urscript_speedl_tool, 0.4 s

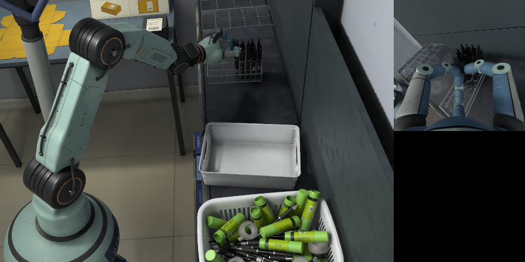R 55 858 1286, 75 29 60, 22 75 -63, 6, tips 0 -7 132, 15 10 132, -8 3 130. Base. Camera 1012, -6 69 72, 100 8 0

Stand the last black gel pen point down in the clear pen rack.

speedl(in_tool([-0.026, 0.031, 0.020, -0.02, -0.02, 0.02]), a=5)
rq_move(255)
set_thumb([0.000, 0.000, 0.000])
set_index([0.000, 0.000, 0.000])
set_middle([0.000, 0.000, 0.000])
set_base([0.000, 0.000, 0.000])
